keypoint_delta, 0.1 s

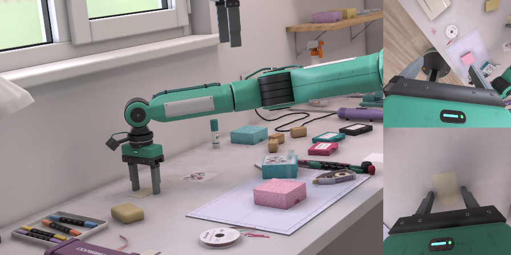R -174 520 1642, -1 100 -1, -78 0 63, 65. L 63 108 1247, 0 100 0, -13 0 99, 110. Camera 532, -2 22 98, 100 10 0

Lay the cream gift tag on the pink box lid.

R500504500503500497496500502 L500500500
